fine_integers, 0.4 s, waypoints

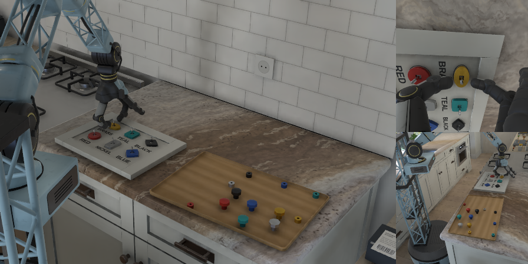R 831 97 950, 4 -4 -100, 93 -37 5, 35, tips 0 -31 158, 30 123 158, 0 28 161, -30 118 163. Camera -863 -718 1913, 85 25 -47, 29 -96 2
83075,9660,95048,25586,17300,180,3542,0,-3052,15761,3034,12274,15828,0,2821,16055,-3034,11758,16312

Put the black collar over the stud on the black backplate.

82678,8380,98547,25587,17303,178,3558,0,-3064,15775,3034,12474,15728,0,2835,16045,-3034,12582,15647
